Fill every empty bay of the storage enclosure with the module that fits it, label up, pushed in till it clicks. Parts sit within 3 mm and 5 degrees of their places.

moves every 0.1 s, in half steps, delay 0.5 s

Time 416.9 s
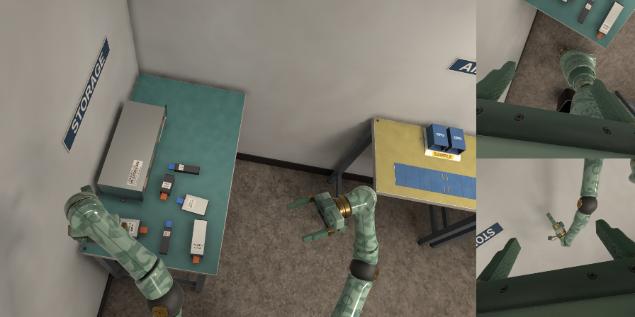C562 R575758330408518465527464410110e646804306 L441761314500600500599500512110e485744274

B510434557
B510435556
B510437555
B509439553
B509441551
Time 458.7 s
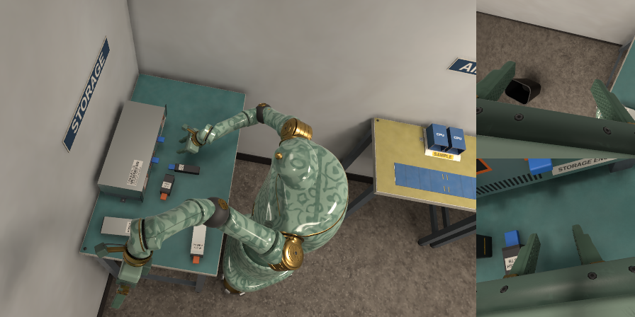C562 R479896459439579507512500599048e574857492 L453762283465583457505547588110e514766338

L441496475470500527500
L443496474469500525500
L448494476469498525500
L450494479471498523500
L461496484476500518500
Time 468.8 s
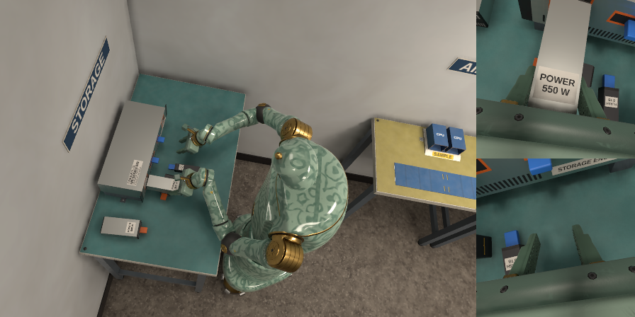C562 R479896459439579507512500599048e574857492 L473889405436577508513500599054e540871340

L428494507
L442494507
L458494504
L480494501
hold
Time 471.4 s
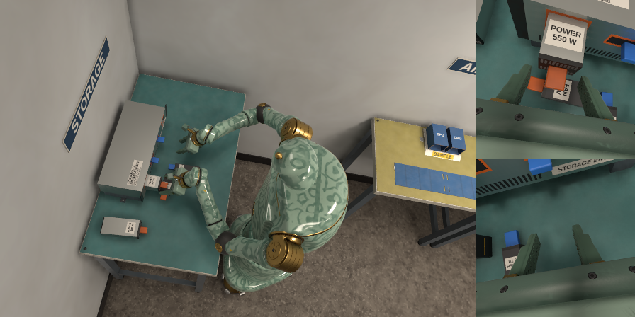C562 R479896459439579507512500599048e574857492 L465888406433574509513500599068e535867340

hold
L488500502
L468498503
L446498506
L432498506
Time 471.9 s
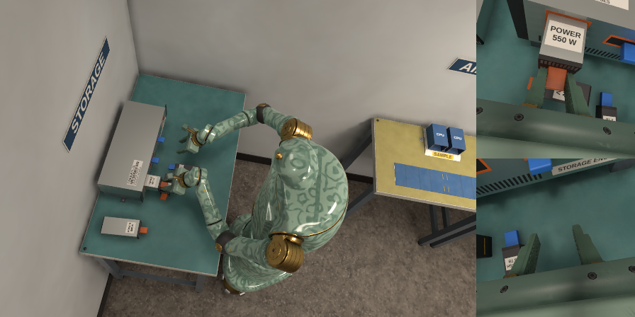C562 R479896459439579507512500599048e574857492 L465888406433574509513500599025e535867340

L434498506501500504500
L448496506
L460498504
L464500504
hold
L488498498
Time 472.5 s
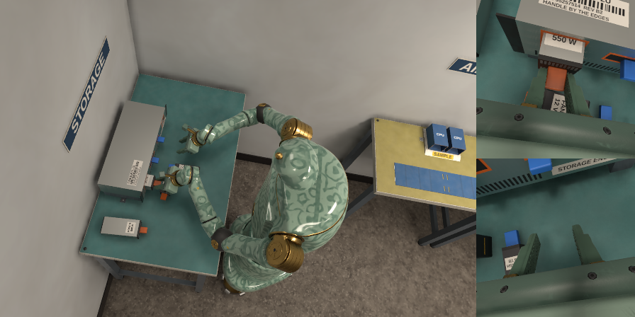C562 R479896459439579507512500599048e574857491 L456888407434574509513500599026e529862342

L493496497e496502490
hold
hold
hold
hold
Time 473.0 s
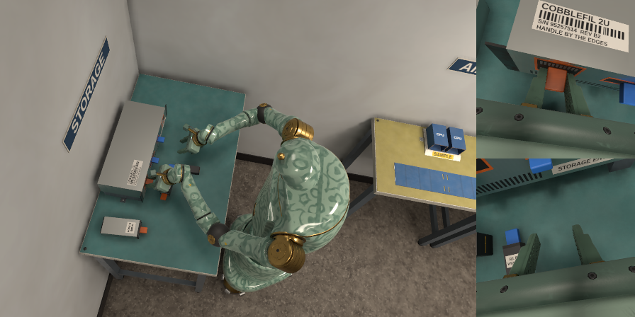C562 R480895458438578507512500599048e575857491 L449888409434574509513500599026e525856345

L500496498
L506496497
hold
hold
hold
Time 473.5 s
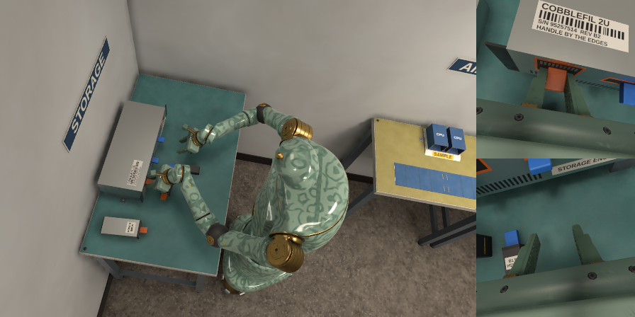C562 R479895459439579507512501599048e574857492 L449888409433574509513499599026e525856344

L506496497500500502522
hold
L506496497
hold
L506494499
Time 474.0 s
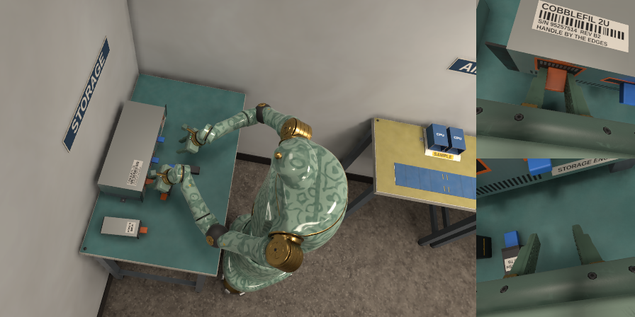C562 R478896459439579507512501599048e574857492 L449888409433574509513499599026e525857344

L518480497
L529470493
L535466489
L532464473498500500497
L530466447
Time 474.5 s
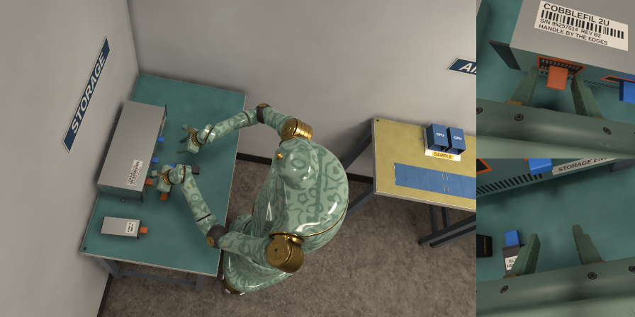C562 R479896459439579507512500599048e574857491 L449888408433573509513499599048e526857343

L527472425e519534451
L523480411500498500497e517534439
L515486417
L508492436
L504496461
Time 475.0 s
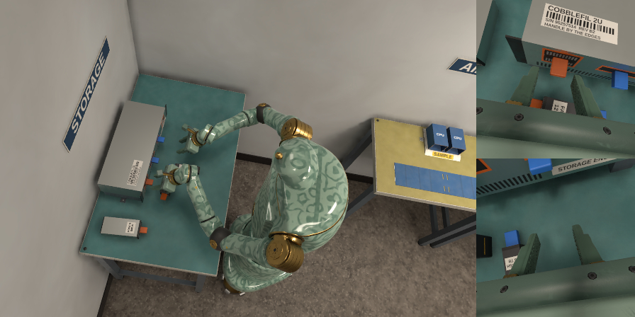C562 R479896459439579507512501599048e574857491 L456881405433573509513500599044e529862341

L501500482
hold
hold
hold
B500498497
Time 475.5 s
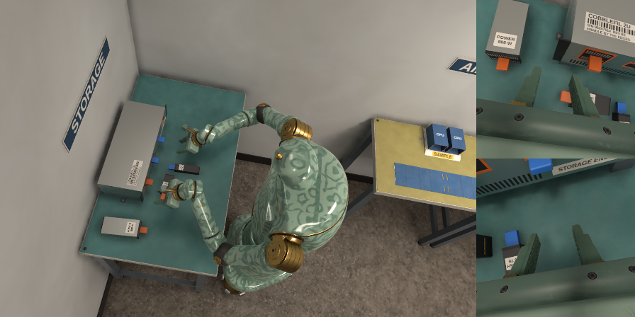C562 R479896459439579507512501599048e574857492 L461876386432573509513499599042e534869328

B500494486
B499487471
B498480456
B497474443
B497470433
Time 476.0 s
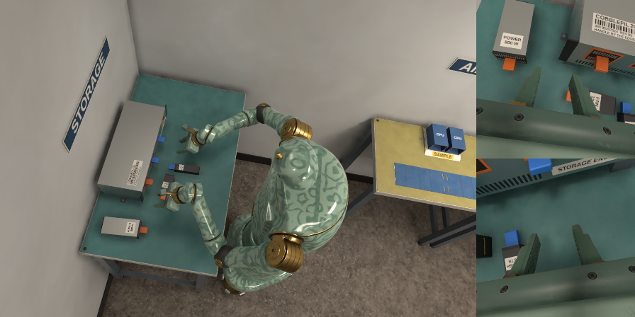C562 R479896459439579507512500599048e574857492 L461876384432573509513500599042e534870327

B497467428
B496466426
B496466426
B496468430
B497472439
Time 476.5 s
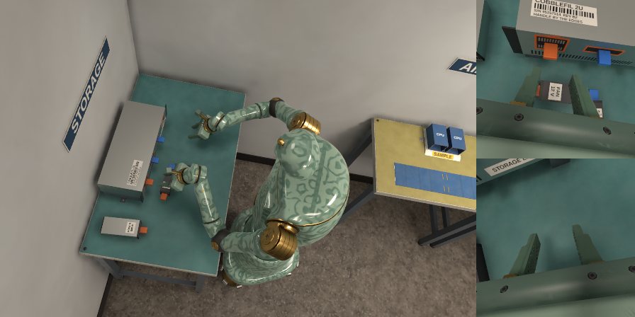C562 R494896484441579516527500596048e590857501 L466876413435573518527500596042e531870343

B498478450
B499484464
B499491479
hold
hold
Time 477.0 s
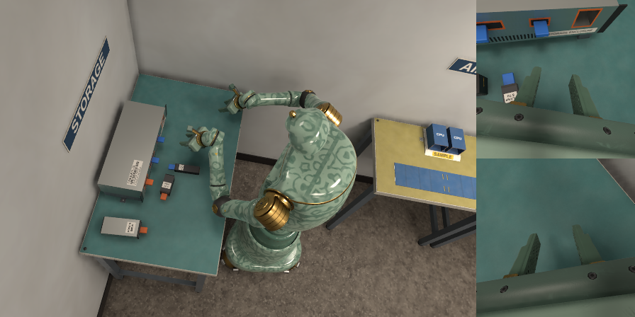C562 R532896525446579531550501586048e629857516 L486876463441573534551500586042e531870379

hold
hold
hold
hold
hold
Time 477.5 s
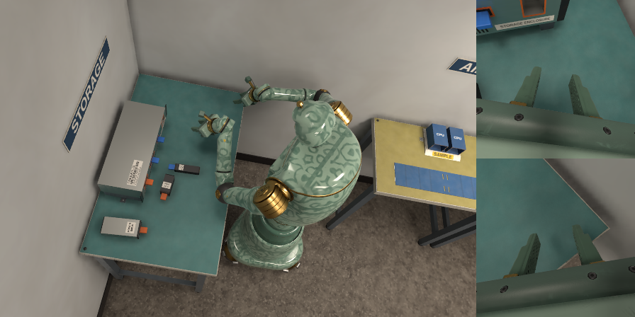C562 R548896536449579535558501581048e648857519 L496876479445573540558500581042e534870394

L492492485500504500500
L483482470500510500500
L474472451500520500500
L468466440500528500500
L463464431500534500500e449492421
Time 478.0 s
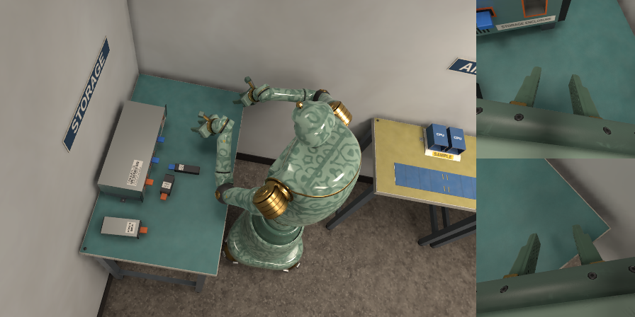C562 R547896536450579535558500581048e647857519 L496876478445573540558500581042e533870394

L460466423500536502500
L459472415500536500500
L460480409500536500500
L459490405500534500500
L461496405500532500500e485476391
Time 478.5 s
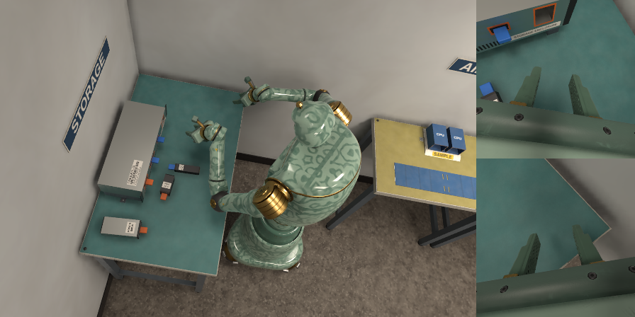C562 R547896536450579535558501581048e647857519 L490870468452573548571500571042e528871385

L463506405500532500500e499480399
L465514404500532500500e508480406
L467524404500530500500e515482415
L469530406500530500500e521484428
L471540407498530500500e523486440
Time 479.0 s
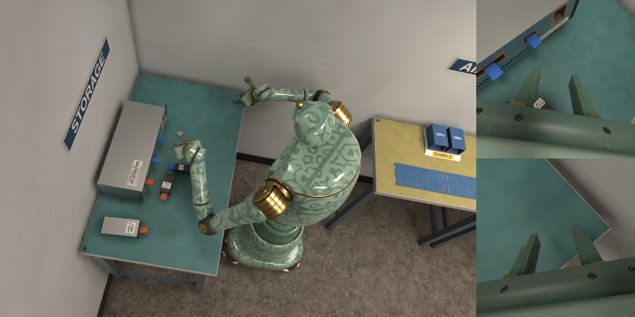C562 R547896536450579535558501581048e647857519 L479864445469573562589500545042e517866358

L474546409498530500500e521488452
L476552411500532500500e517492465
L479558414500534500500e510494476
L482562424498534502500e504496489
L488564433498530502500
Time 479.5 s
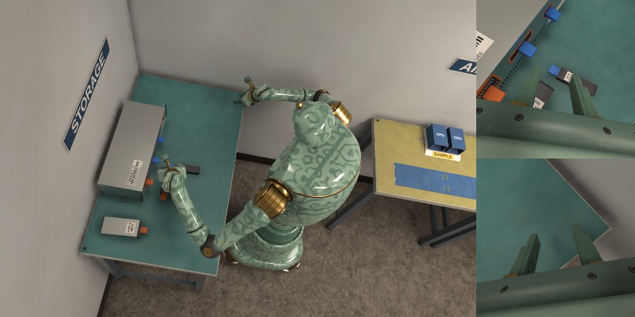C562 R547895536450579535558501581048e647857519 L471870420488572568598499518042e519861334

L493554455498522500500
L496542474500514500500
L498522490
L502508498
hold
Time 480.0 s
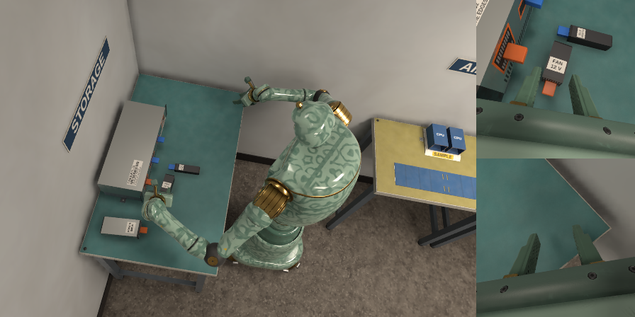C562 R547896536450579535558500581048e647857519 L465884399507572569599500489042e523859326

hold
L501514508498500498500
L502528516
L505542521
L506546523
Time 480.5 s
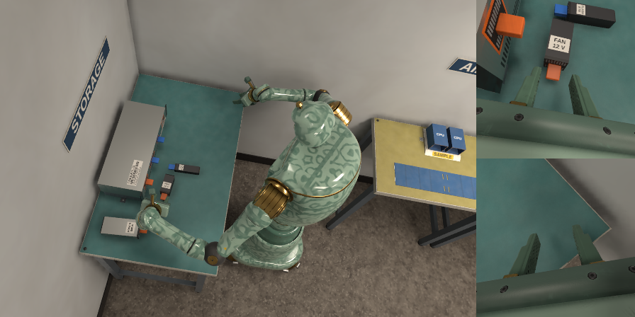C562 R547896536450579535558500581048e647857519 L464891394513571569598500481042e523859327

L505542519
L502532516
L502526512
L504522510
L503514504
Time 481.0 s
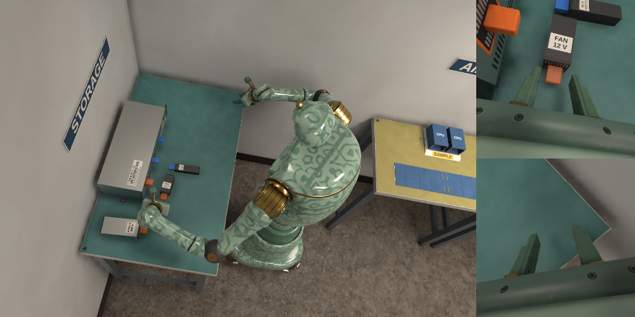C562 R547896536450579535558500581048e647857519 L465898397514572568598499481042e523861330

hold
hold
L500498500
hold
hold
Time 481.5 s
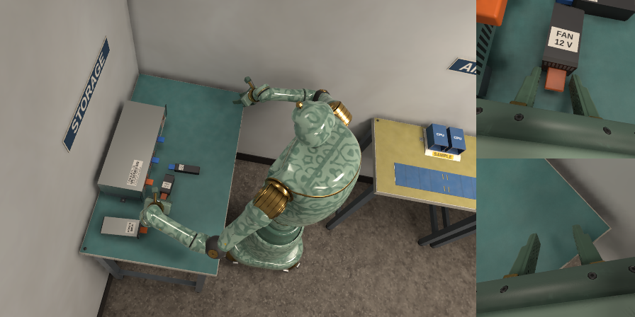C562 R547896536450579535558500581048e647857519 L466906401514572568598499481042e524865335

L500498500500500500460
L500498500500500500460
L502500500500500500473
hold
L505488503500498500500e504504501
L507470509500494500500
L515448520500484500500
L523428533500472500500
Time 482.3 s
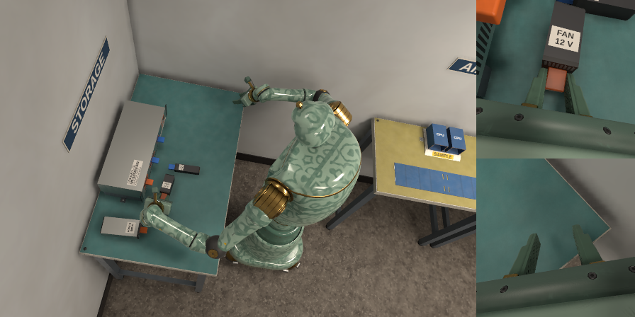C562 R547896536450579535558500581048e647857519 L466906401514572568598499481025e525865335

L531420544502466500500
L534422549504462499500e522508488
L535428555504460499500e519514503
L536432561502460500500e508514515
L537436567502462500500e496512529
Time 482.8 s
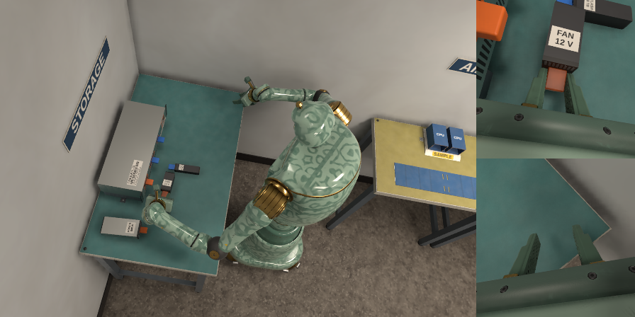C562 R547896536450579535558500581048e647857519 L467901403510573568599499486025e526865333

L537440571502462500500e489516546
L536448573502460500500e486520565
L534456578502460500500e487522585
L531464580504460499500e492524602
L529472581504462501500e502522615
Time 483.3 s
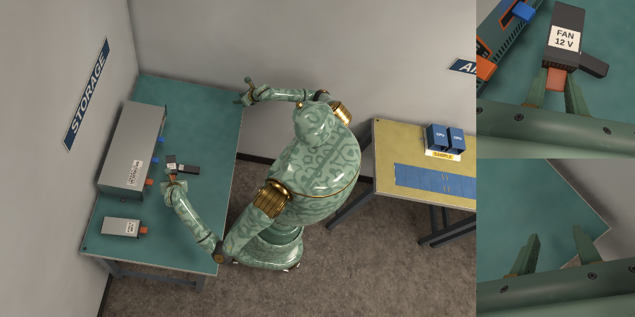C562 R547896536450579536558500581048e647857519 L475882416486573567598500521025e531867331

L525482581502460502500e515520621
L521490582502460500500
L519500582502460500500
L516510578502462500500
L512520575500462500500
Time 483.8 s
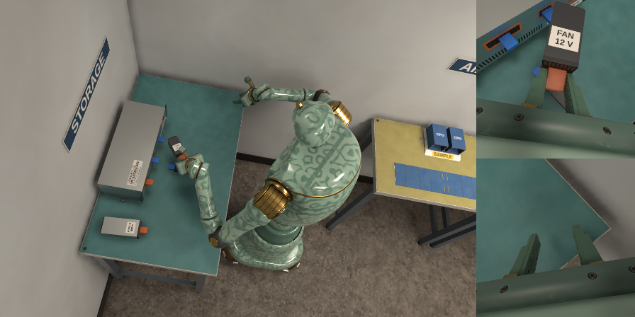C562 R547896536450579536558500581048e647857519 L484870435463573558584500554025e528872350

L507528572500460500500
L502534568500460502500e520478574
L498540565502460502500e515474569
L491546562502462502500e510468567
L487556563502466500500e506462568
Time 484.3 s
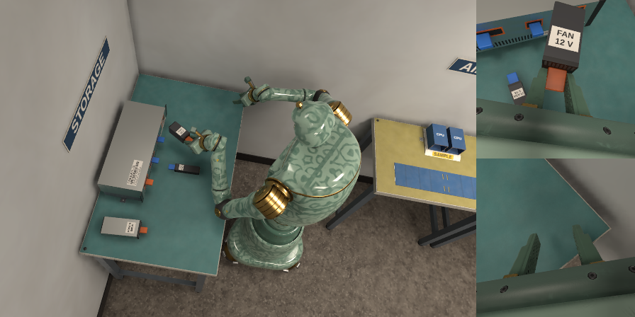C562 R547896536450579536558500581048e647857519 L489869457444572541559500581025e535875381

L485554557502474500500e499460559
L480546542502486500500e490468540
L483530523500494500500e487480520
L489516506
hold
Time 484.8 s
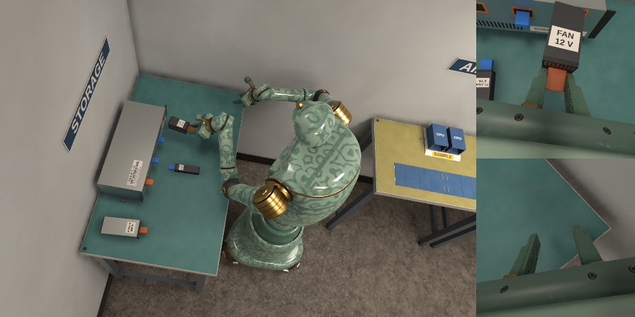C562 R547896536450579536558500581048e647857519 L489878475433572517526501597025e540869401

hold
hold
hold
L490504500500500498500
L480504499501500496500
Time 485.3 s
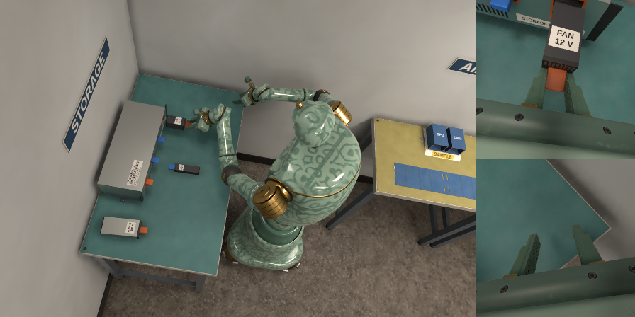C562 R547896536450579535558500581048e647857519 L486887485431571508512501599025e539862411

L474502500
L474500502
L472498502
L464498504
L444500507500500500500
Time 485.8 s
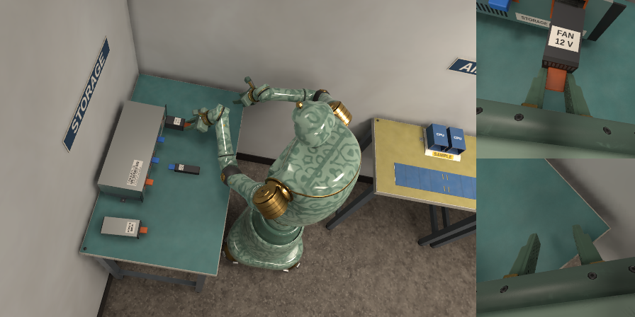C562 R547896536450579535558501581048e647857519 L484888484432573508513501599025e538862411

L429500509
L428500507
L434500504
L448500504
L456502503
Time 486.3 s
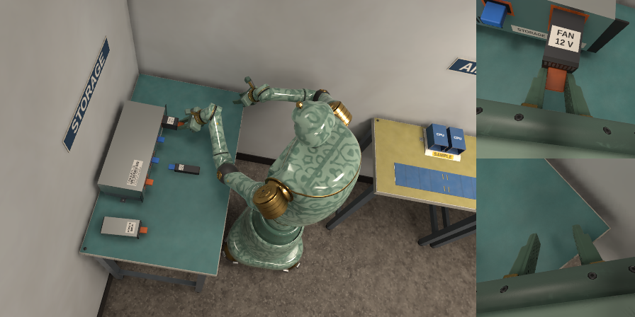C562 R547896536450579535558500581048e647857519 L476889485432573508512500599025e534858411

L456504501
L454506501
L476504500498500502500
L493502497
L495502497
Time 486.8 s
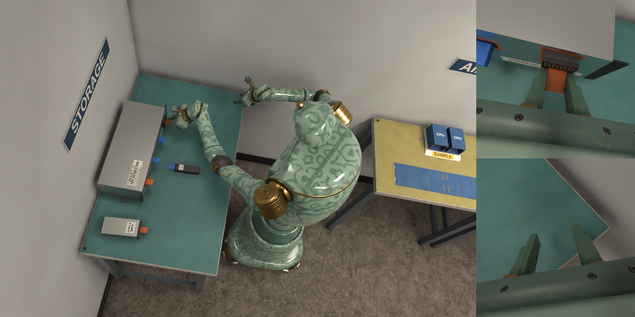C562 R548895536449579536558501581048e647857519 L463889487433574508512500599025e526848416

hold
hold
hold
L499500496
L503500495
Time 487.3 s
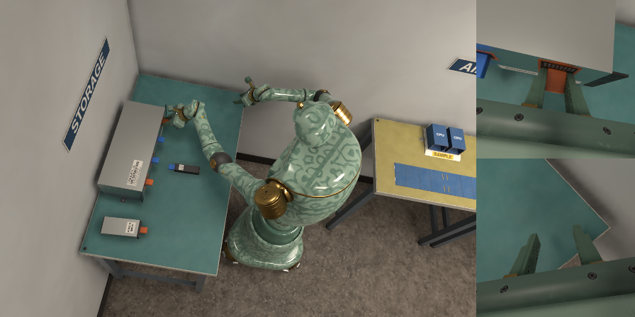C562 R547896536450579535558501581048e647857519 L459889488433574508512500599025e525844418

hold
hold
L503500495500500502523
hold
hold
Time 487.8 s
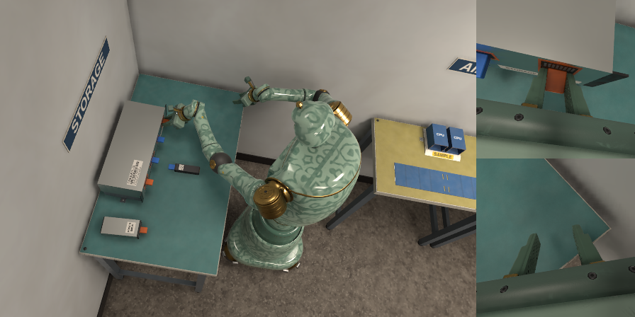C562 R547896536450579535558501581048e647857519 L459889488433574508512500599025e525845417

hold
L504498499
L512490498
L520478497
L528470496
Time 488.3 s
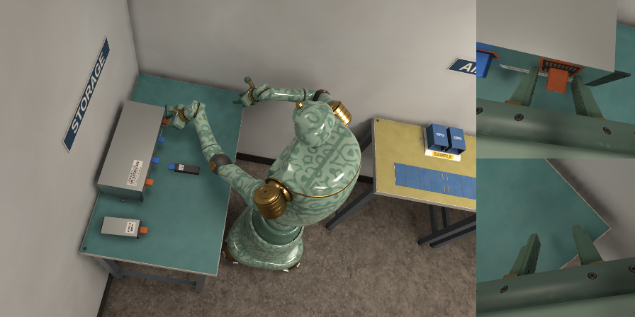C562 R547896536450579535558500581048e647857519 L459889487433573509513500599048e525846416

L535466493e509520491
L546462481e513532482
L551458466
L553462453
L551470450
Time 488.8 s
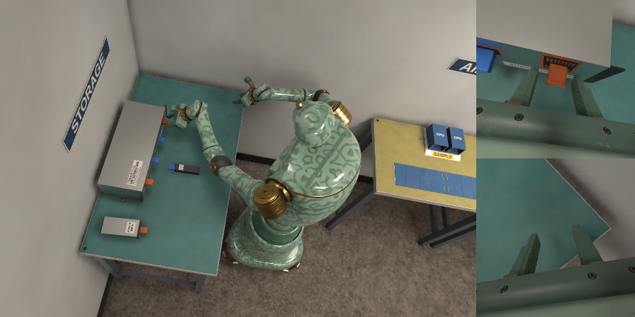C562 R547896536450579535558500581048e647857519 L462886487432573509513500599048e526848415

L538480456498498500500
L525488468
L514494484
hold
hold
